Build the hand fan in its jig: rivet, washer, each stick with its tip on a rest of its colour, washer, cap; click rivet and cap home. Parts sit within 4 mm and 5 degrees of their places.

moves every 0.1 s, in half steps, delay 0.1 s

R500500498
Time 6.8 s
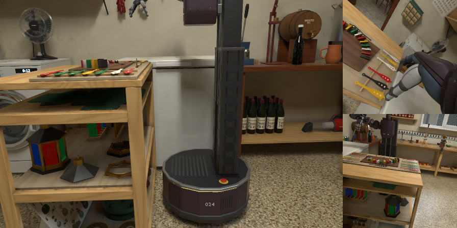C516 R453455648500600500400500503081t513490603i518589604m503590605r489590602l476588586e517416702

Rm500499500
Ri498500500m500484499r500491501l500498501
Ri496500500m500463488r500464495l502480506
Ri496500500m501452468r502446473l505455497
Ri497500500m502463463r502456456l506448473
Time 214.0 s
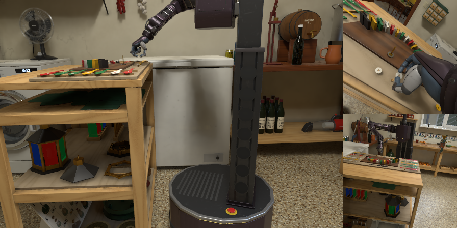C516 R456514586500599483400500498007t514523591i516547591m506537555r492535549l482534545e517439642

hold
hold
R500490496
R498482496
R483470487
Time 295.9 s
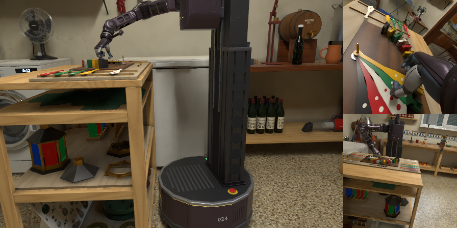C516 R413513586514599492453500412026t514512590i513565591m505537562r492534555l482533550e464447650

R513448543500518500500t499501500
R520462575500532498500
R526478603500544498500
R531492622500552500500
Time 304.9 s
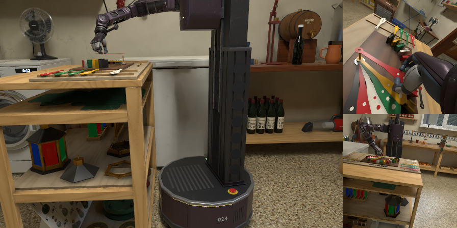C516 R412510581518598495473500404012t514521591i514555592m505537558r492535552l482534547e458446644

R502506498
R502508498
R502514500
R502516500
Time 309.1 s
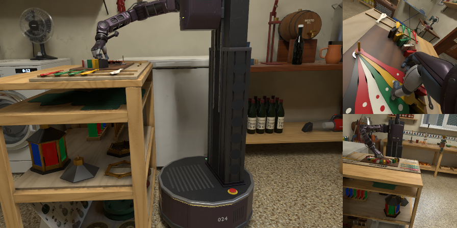C516 R412518581518598495473500404025t513513591i513565592m505537562r491534555l482532550e457450642

hold
R502494500
R502486500
R500472500
R500456502500502500500e507474510
R493448518500510500500e513468517
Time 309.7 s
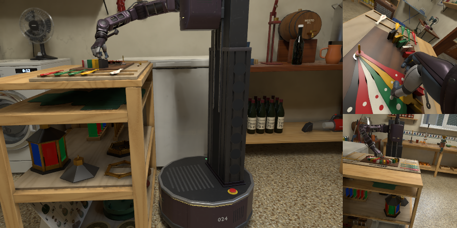C516 R411513581518598495472500404025t513513591i513565592m505537562r491534556l482532550e458448643

R484450543500522500500
R470464576500536500500
R458478607500550502500
R449490629500562502500
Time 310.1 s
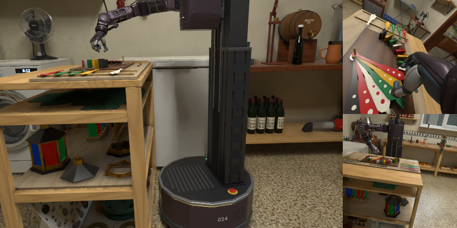C516 R406506594516598491452500412025t513513591i513565592m505537562r491534556l482532550e463444650

R446496639502568500500
R444500642502568500500
R442500642502568502500
R444500642502568502500
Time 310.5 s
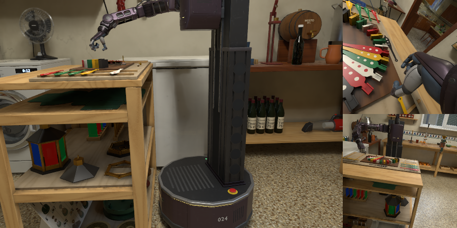C516 R393506624510598484416500446025t513513591i513565592m505537562r491534556l482532550e470445656

R444502644502570502500
R446514635502566500500e483500487
R451530621502560500500e468510474
R458542597502548502500e462522466
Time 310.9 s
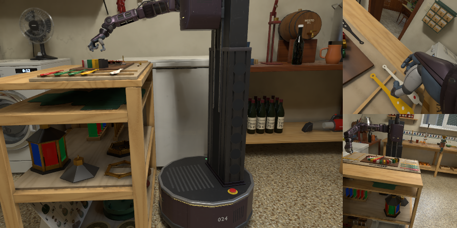C516 R383509650503598482401500486025t513513591i513565592m505537562r491534556l482532550e468446654

R472554566502534502500e468542468
R484552535502518502500e472540470
R495540512502508500500e485532479
R500522502
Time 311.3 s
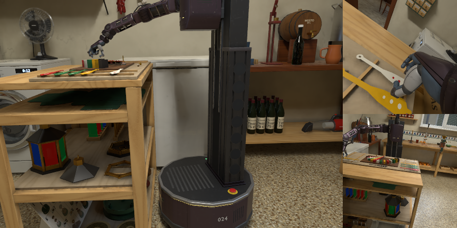C516 R379518657500598482400500498025t513513591i513565592m505537562r491534556l482532550e463453649

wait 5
R502498496
hold
hold
hold
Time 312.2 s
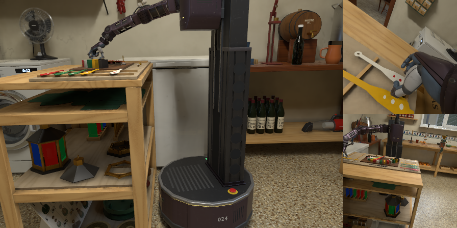C516 R379519657500598482400500498025t513513591i513565592m505537562r491534556l482532550e463454648

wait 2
R504510496t501505500i501495500
R506522496502498500500
R504524496i501495500
R504518498i500495500
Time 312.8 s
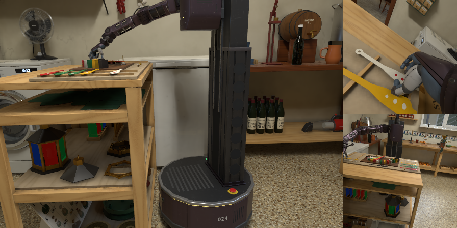C516 R380523657501599483400500497018t514518591i514560592m505537562r491534556l482532550e462456647

Ri500495500
Rt500501500i500495500
Rt501503500i501495500
Rt501504500i501495500
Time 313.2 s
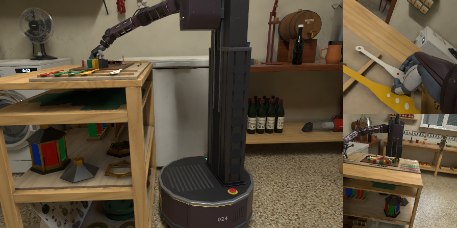C516 R380524656501599483400500497014t514520591i515554592m505537562r491534556l482532550e462457647

Ri500499500
R502498498t500502499i500498499r500500499
Ri500498498m500500498r500500498l500501498
Rm500500497
Rr500500498
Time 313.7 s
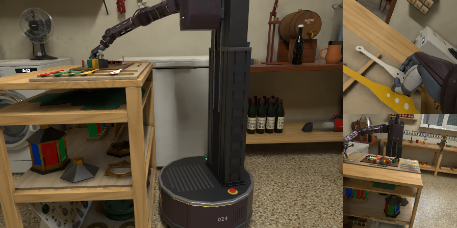C516 R380524657501599483400500497013t514521591i514555592m505537561r491534554l482533549e462457647

R502496498
R502488498
R502478498t499501499m500500499r500501498l501500499
R504464498
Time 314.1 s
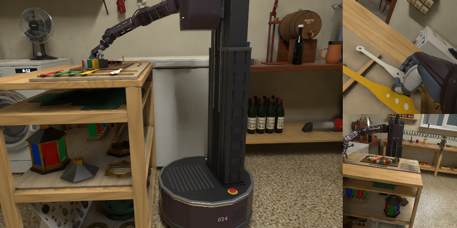C516 R380523657501599483400500497013t514521591i515555592m505537559r491534553l482533548e462456648

R504454496
R504452498
R502458496
R502472498
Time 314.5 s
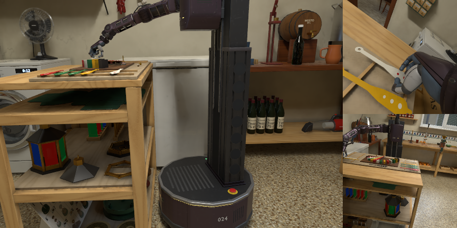C516 R380515656501599483400500497013t514521591i515555592m505537558r492534551l482533547e464451650

hold
hold
hold
hold
R504490494
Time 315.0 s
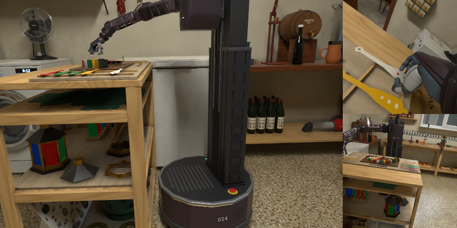C516 R380512656501599483400500497013t514521591i515555592m505537558r492534551l482533547e464450651

R507480488500496502500
R514466467500484502500
R525460440500470500500
R535468408500454500500
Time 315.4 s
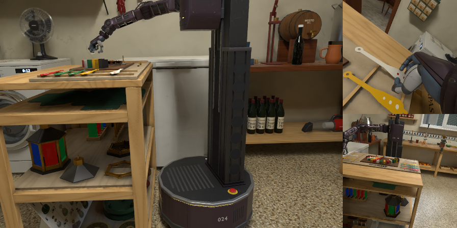C516 R382507651502599483401500487013t514521591i515555592m505537558r492534551l482533547e468447654

R543480381500440500500
R550492365498432500500
R552496359498428498500
R554500357500426498500
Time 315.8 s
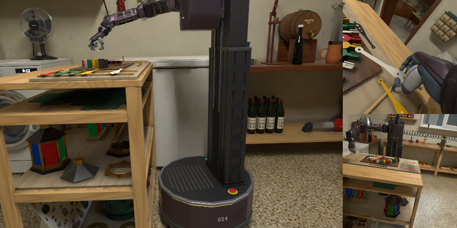C516 R391505627508599485415499448013t514521591i515555592m505537558r492534551l482533547e470446655

R554500355500426498500
R554500355498426498500
R554500355498426498500e449484457
R552500359498428498500e445482447
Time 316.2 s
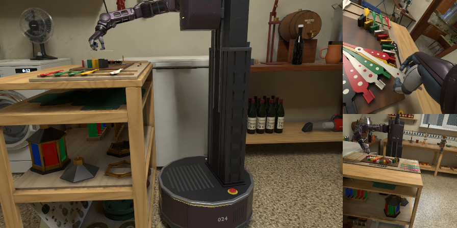C516 R401505600515598491449500414013t514521591i515555592m505537558r492534551l482533547e464446650

R548498365500432500500e444488439
R541506387500442498500e453504445
R533510414500456500500
R521514449498474500500
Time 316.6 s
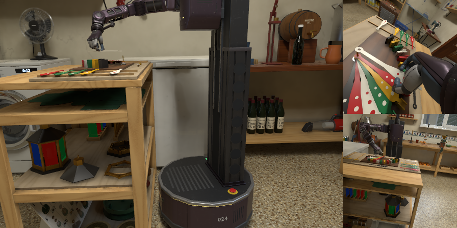C516 R410507577518598498489500401013t514521591i515555592m505537558r492534551l482533547e454445639

R512514473498488500500
R506510492
hold
hold
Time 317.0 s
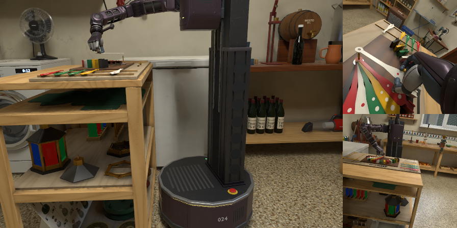C516 R411508575518598498492500400013t514521591i515555592m505537558r492534551l482533547e453446637

hold
hold
hold
R502500500
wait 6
R502504500502498498500
R504510500
R504512500
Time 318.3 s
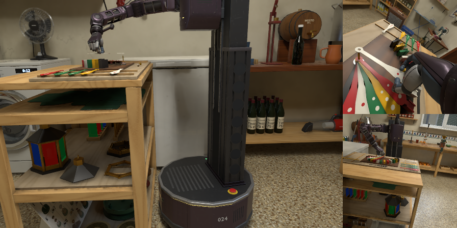C516 R411509576519598499492500400013t514521591i515555592m505537558r492534551l482533547e453447637

R502512500
R502514500
R502516498
R502512498
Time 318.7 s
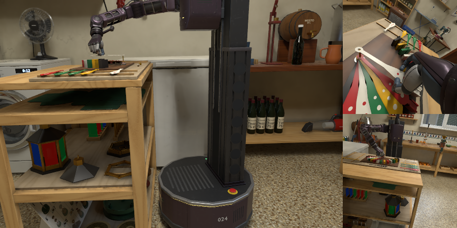C516 R411512576519598499492500400013t514521591i515555592m505537558r492534551l482533547e452449636

hold
hold
hold
hold
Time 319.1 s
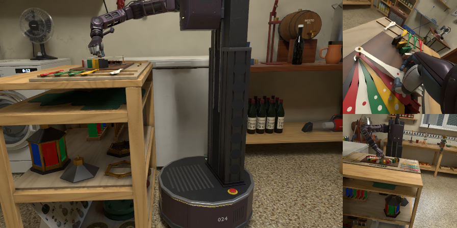C516 R411513576519598499492500400013t514521591i515555592m505537558r492534551l482533547e452449636

R502510498500502502500
R502522498
R502524498
R502514498500500502500
R502506498
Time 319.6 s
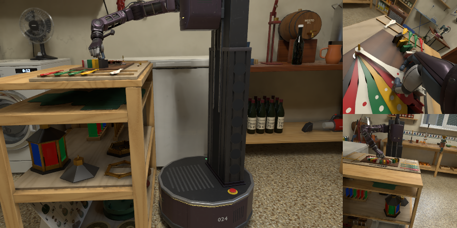C516 R411517576518598499491500400013t514521591i515555592m505537558r492534551l482533547e452451636

hold
hold
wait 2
Ri500499500
Rt501500500i500499500
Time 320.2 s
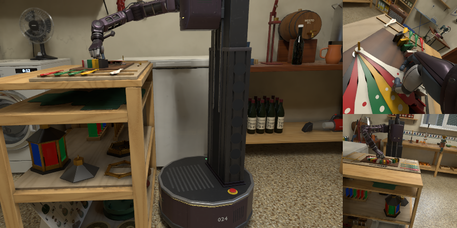C516 R411517576518598499491500400013t514521591i515555592m505537558r492534551l482533547e452451636

Rt500498500i500502500
Rt499495501i499504500
Rt499491500i499511500m500500501r500500501l500500501
Rt499495500i499509500m500500502r500500502
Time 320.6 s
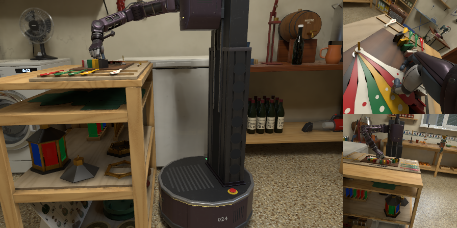C516 R411517576518598499491500400022t513515591i514562592m505537559r492534552l482533547e452451636

Rt500497499m500500503r500499502l500499502
Rm500500503r500499502l500499502
Rr500500502
Rl500500501
hold
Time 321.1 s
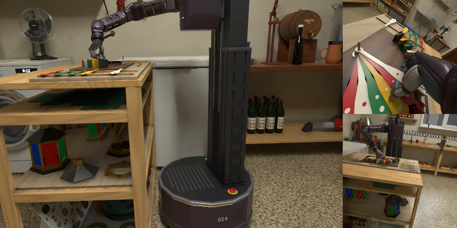C516 R411517576518598499491500400025t513513590i513565592m505537562r492534555l482533550e452451636

Rr500500501
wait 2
R502494498
R502486498
R502472498
R504454494500502500500e502470506
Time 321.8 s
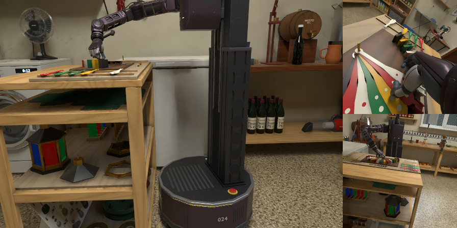C516 R411515576517598499491500400025t513513590i513565592m505537562r492534556l482533550e453450636

R503448480500510500500
R501450456500520500500
R500468426500534500500
R498482396500550500500e478456459
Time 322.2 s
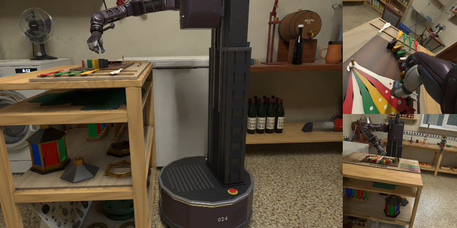C516 R410506566517598496475500403025t513513590i513565592m505537562r492534556l482533550e452444635

R499492378500558502500e468444436
R501496374500560502500e464422406
R501496382500556500500e469404380
R501498412498544500500
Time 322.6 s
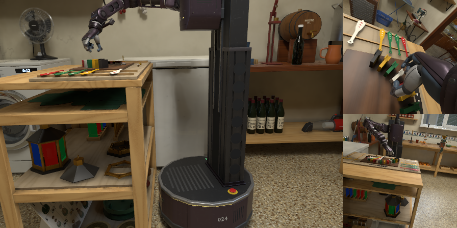C516 R410506545515599491445501417025t513513590i513565592m505537562r492534556l482533550e445430618

R500498438498532500500
R501498454500524500500e503444408
R503500456500522500500e498480440
R501500454500524500500e493516480
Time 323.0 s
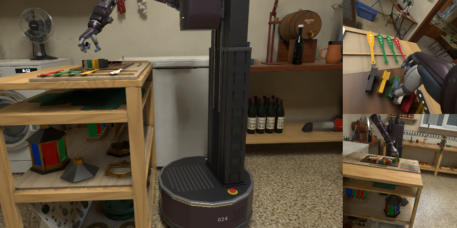C516 R411506533513599489429501429025t513513590i513565592m505537562r492534556l482533550e445419600

R498500440500530502500e484550493
R497498412500544502500e478572469
R497498382498558502500e482574427
R498500362498566502500e490582390
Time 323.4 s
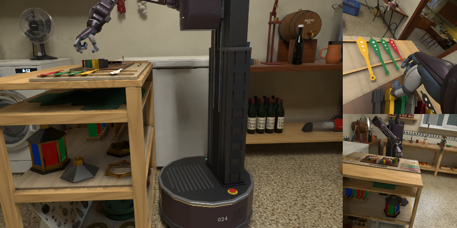C516 R410506519509599486414501449025t513513590i513565592m505537562r492534556l482533550e442430594

R500508362498566502500e504578368
R501524376500562500500e520578363
R502540396500552500500e533584372
R504554426500538500500e537586406
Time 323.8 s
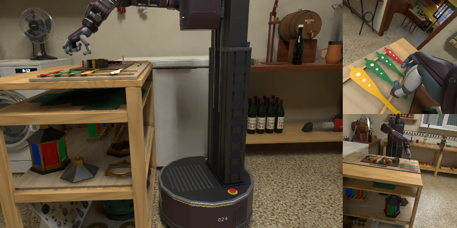C516 R409510495503599484401500487025t513513590i513565592m505537562r492534556l482533550e445445569

R503558454500524502500e533584440
R501544480e522558473
R504532494e512538493
R502514500
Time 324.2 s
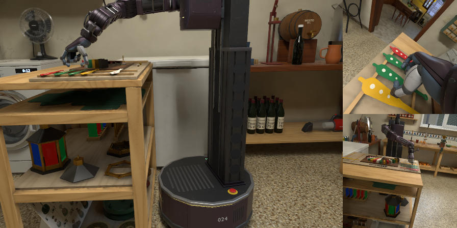C516 R409519489500599484400500498025t513513590i513565592m505537562r492534556l482533550e449457560

hold
hold
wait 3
R502510500498500500500t500504500i500495500
R500520502
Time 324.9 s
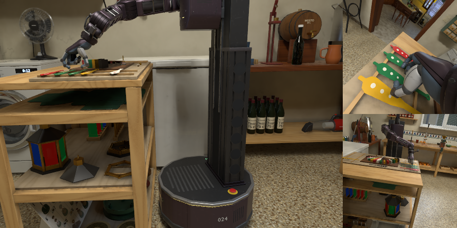C516 R409519489500599483400500497025t513513590i513565592m505537562r492534556l482533550e449458561

R500524502i501495500e504526502
R500518500i501495500e506526502
Rt501502500i501495500e504520500
Ri501495500
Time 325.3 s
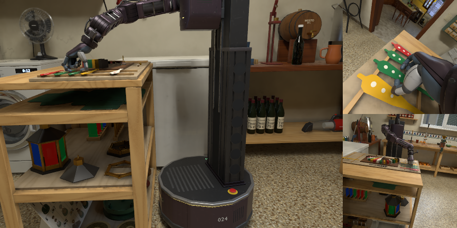C516 R409524489500598483400500498018t513517590i514559592m505537562r492534556l482533550e450463561

Rt501503500i501495500e502512504
Rt500504500i500495500
Rt500503500i500497500e504518506
Rt500502499i500498498r500500499
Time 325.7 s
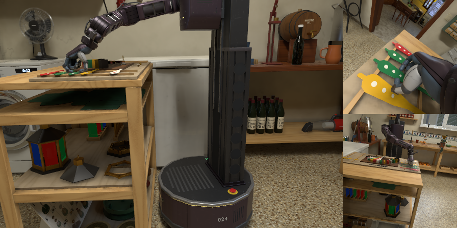C516 R409523489500598482400500497013t514520591i515554592m505537562r492534556l482533550e451465561

Rm500500498r500500498l500501498
R502502500t500501499m500500497e502510502
Ri500498499r500500498
R502498500
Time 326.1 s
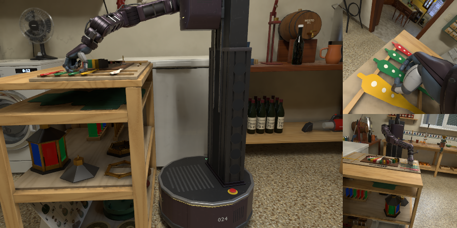C516 R409524489500598483400500497013t514520590i515555591m505537560r492534554l482534548e451467562

R502490500
R502480500m500500499r500501498l501500499
R502466500
R502454500
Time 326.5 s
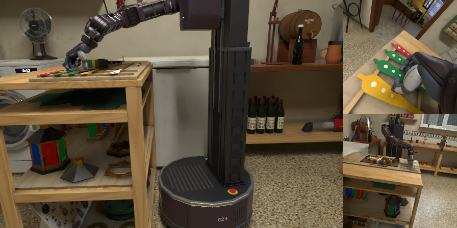C516 R409520489500598483400500497013t514520590i515555591m505537558r492535552l482534547e450465562

R502452500
R502458500
R502474500
hold
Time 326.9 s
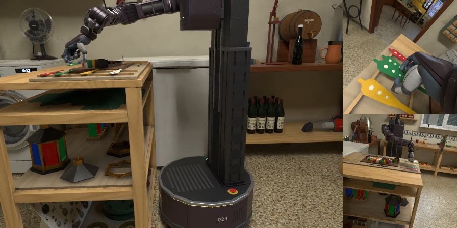C516 R409513489500598483400500497013t514520590i515555591m505537558r492535551l482534547e449461563

hold
hold
hold
R502486500
R502472500
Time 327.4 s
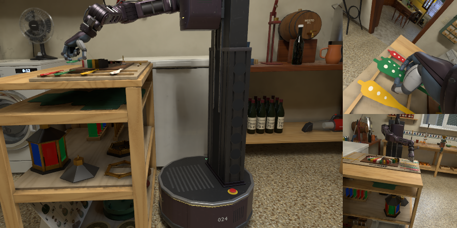C516 R409512489500598483400500498013t514520590i515555591m505537558r492535551l482534547e449461563

R502462500
R502464500
R502476500
hold
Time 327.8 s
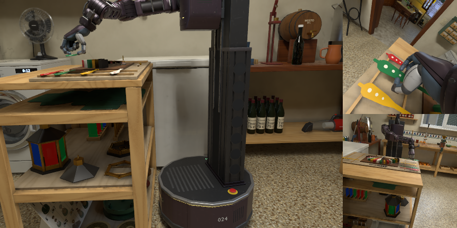C516 R409506489500598483400500498013t514520590i515555591m505537558r492535551l482534547e448458564

hold
R502498500
hold
B499496499
B498485498
B495469496
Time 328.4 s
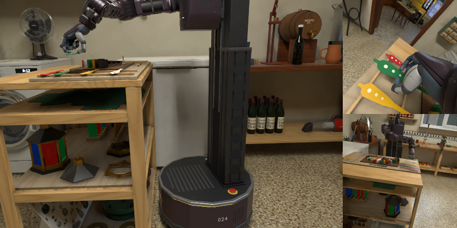C516 R409506489500599483400500498013t514520590i515555591m505537558r492535551l482534547e448458567

B493455493
B491447492
B491444491
B491448492
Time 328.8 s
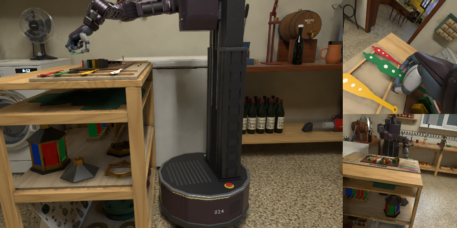C516 R406505516500598482400500500013t514520590i515555591m505537558r492535551l482534547e447458590

B493458494
B496474496
B498489498
hold
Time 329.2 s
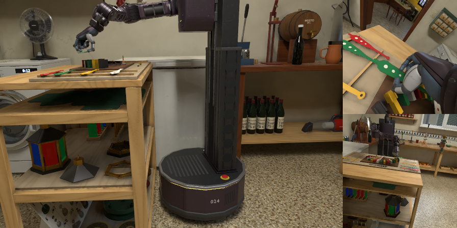C516 R405505531499598482400500501013t514520590i515555591m505537558r492535551l482534547e447458603

hold
hold
hold
hold
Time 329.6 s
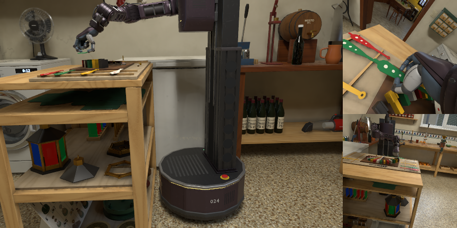C516 R405506529499598483400500501013t514520590i515555591m505537558r492535551l482534547e447458603

hold
hold
R502498506500508500500
R505496518500518500500e496488504
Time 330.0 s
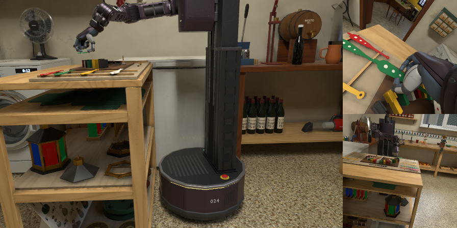C516 R405506530499598483400500503013t514520590i515555591m505537558r492535551l482534547e447458603

R508496534500534500500e494478508
R511496547498548500500e490446507
R514498561498562500500e494414496
R514498571500572500500
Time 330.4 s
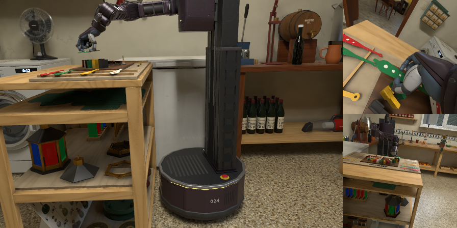C516 R406505537495598482403500526013t514520590i515555591m505537558r492535551l482534547e445449604

R515496577500578500500
R515498579500582500500
R513496577500580500500e524428467
R512496575500580500500e524444471
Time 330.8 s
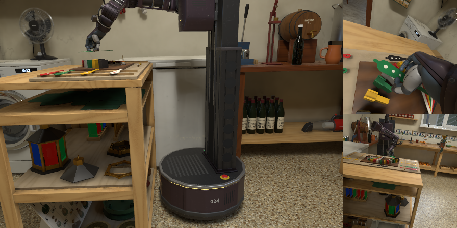C516 R408505552486598486429500570013t514520590i515555591m505537558r492535551l482534547e448433600

R512498573500578502500e522458473
R514498571500574502500e517470479
R511504559500562500500e513482483
R509508544500548500500e505498490
